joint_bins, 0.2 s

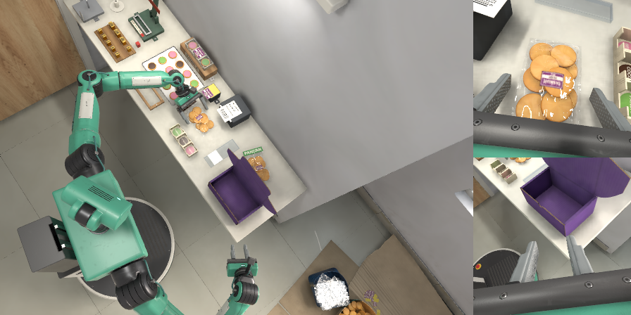R joints 22 48 9 127 -84 93 -20, 471 -282 242, 32 70 -64, 91 -42 -1, 40. L joints 41 66 -50 87 -59 61 -75, 600 379 26, 21 -74 -64, -96 -28 0, 110. Torso joints 579. Base. Camera 222 -253 1762, 25 19 -95, 89 -43 15

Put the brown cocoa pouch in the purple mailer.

128 128 128 128 128 128 128 92 127 127 128 126 128 128 126 255 128 128 128 128
